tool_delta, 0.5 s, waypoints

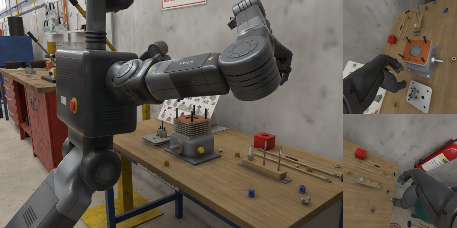R 299 118 869, -1 100 0, 93 1 37, 51, tips 15 14 124, 23 80 126, 6 79 125, -10 41 66, -21 39 60. L 10 243 1261, -17 99 2, -98 -17 11, 30, tips 15 -24 124, 24 -69 126, 6 -69 125, -10 -41 66, -22 -39 59. Base. Camera 1233, 0 24 97, 100 1 0

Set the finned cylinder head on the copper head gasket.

R500500500500500500500t500500500i500500500m500500500r500500500l500500500 L450539569486516433497t500498500i499500500m500501500r500500500l501500499 B500500500
